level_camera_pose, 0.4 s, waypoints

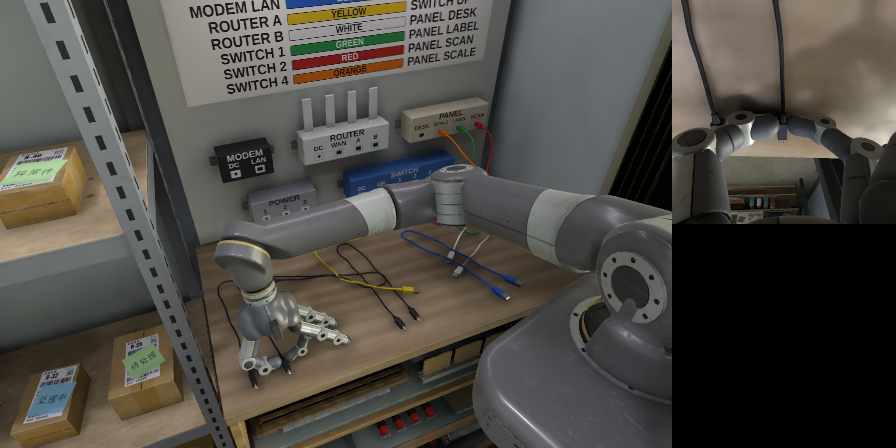R -132 707 504, 14 99 -9, 89 -8 44, 8, tips 0 -17 157, 30 124 157, 0 14 160, -30 124 157. Base. Camera 711, -2 59 81, 100 4 0
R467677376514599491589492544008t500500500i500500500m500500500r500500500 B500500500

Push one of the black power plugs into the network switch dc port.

R467676376514599491589492544000t500519488i500487510m500469478r500487510
